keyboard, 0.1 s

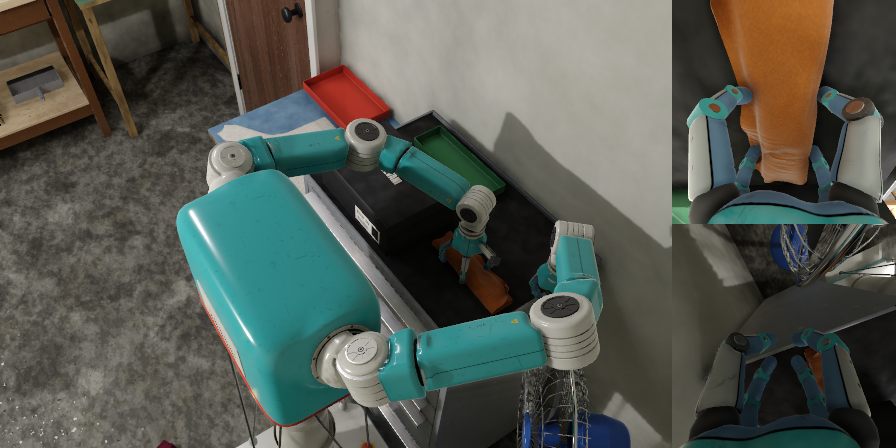R 416 1212 770, 1 100 -1, -79 1 61, 28, tips 0 -20 123, 21 0 123, 0 21 123, -21 0 123. L 266 1305 946, 0 100 0, -25 0 -97, 90, tips 0 52 123, 52 0 123, 0 -51 123, -51 0 123. Base. Camera 2277, -3 77 64, 100 4 0

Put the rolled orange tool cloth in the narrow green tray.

R> x1 L> x18 index -2 0 0
